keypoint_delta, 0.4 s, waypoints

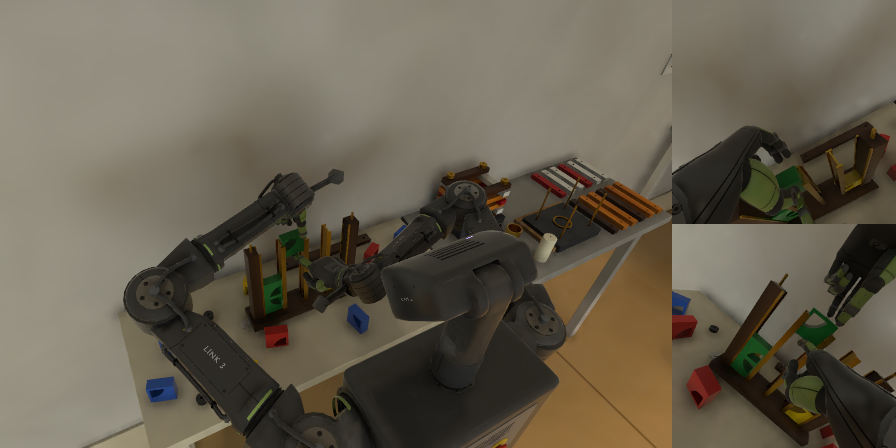R -3 833 708, -16 96 21, -59 -26 77, 0, tips 28 84 87, 24 146 93, 6 40 64, -10 38 59, -21 38 54. L -55 695 783, 19 97 11, 49 0 -87, 40, tips 15 -19 124, 24 -74 125, 6 -75 125, -10 -41 66, -21 -39 59. Base. Camera 1736, 3 66 75, 100 -5 0

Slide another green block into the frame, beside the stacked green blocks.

R500570500t500499501i505496505m500499501r500500501l500500500 L426515534532487498548489505t500501500i500500500m500499500r500501500l500500500 B500500500
